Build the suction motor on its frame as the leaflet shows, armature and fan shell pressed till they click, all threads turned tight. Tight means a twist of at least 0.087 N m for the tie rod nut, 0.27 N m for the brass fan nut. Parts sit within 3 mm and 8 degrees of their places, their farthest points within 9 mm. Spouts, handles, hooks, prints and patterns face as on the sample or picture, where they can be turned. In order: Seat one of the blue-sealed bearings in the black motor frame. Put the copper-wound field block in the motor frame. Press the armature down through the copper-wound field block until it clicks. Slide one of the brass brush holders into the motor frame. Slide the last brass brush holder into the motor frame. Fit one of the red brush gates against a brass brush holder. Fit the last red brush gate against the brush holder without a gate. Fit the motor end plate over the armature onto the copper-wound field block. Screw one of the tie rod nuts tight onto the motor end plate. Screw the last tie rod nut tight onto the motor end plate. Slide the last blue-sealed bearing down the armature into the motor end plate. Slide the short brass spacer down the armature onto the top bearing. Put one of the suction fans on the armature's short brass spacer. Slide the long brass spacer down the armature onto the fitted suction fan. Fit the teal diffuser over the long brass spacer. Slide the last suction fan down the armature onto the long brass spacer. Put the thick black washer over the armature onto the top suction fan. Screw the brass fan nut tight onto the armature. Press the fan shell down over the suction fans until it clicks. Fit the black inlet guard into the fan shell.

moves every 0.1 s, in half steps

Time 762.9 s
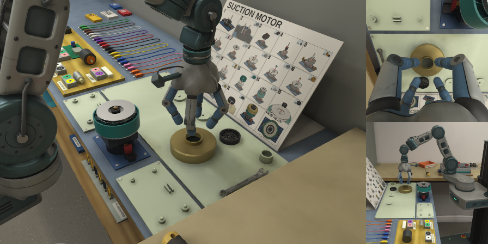C535 R508612409500600500521500598055t500463657i537500657m500537657r462500657e455514372

R498518500
R498532500
R500534500
R498528500
R498524500
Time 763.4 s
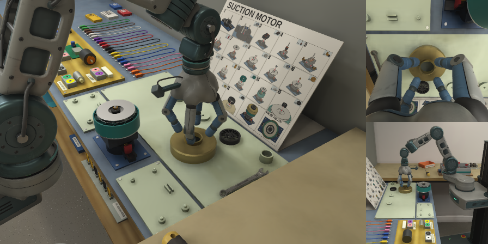C535 R507618409500600500521500598056t500463657i537500657m500537657r462500657e457515374

R500524500
R500516500
hold
hold
Rt500505500i495500500m500495500r505500500
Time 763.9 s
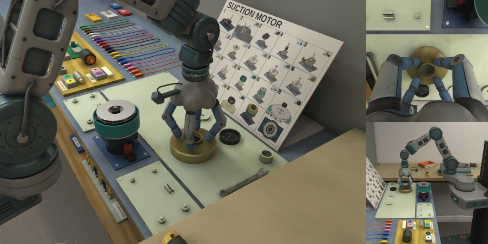C535 R507622409500600500521500598055t500463657i537500657m500537657r463500657e458516375

hold
Rt500505500r505500500
Rt500505500i495500500m500495500r505500500
Rt500505500i495500500m500495500r505500500
Rt500505500r505500500
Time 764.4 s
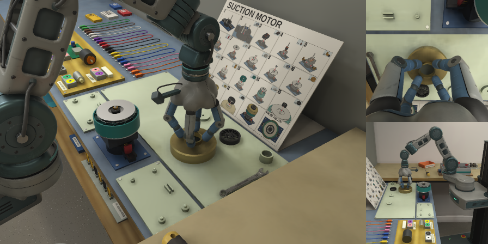C535 R507622409500600500521500598040t500471658i530500658m500530658r470500658e458516374

Rt500505500i495500500m500501500r505500500
Rt500503498i495500498m500495498r505500498
Rt500505498i492500497m500491497r508500497
Rm500490497
Rm500493497r507500497
Rt500504499i494500498m500494498r506500498
Rt500504498i494500498m500494498r506500498
